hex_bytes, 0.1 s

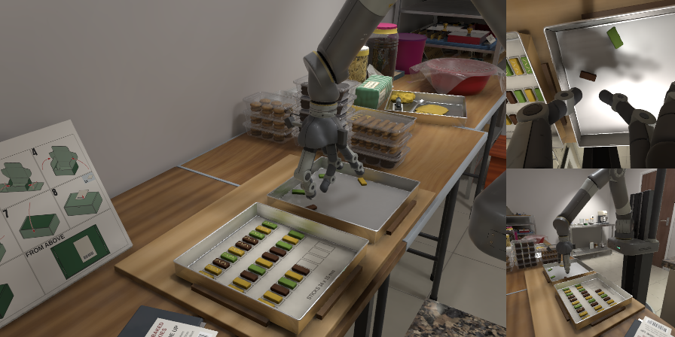R 149 525 1009, -1 100 -4, 72 4 70, 26, tips 0 -26 176, 30 122 159, 0 24 178, -30 125 157. Camera 608, 0 43 90, 100 1 0

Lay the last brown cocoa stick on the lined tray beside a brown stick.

8137F78337DF7FA864D34800800800800800800800800800800800800
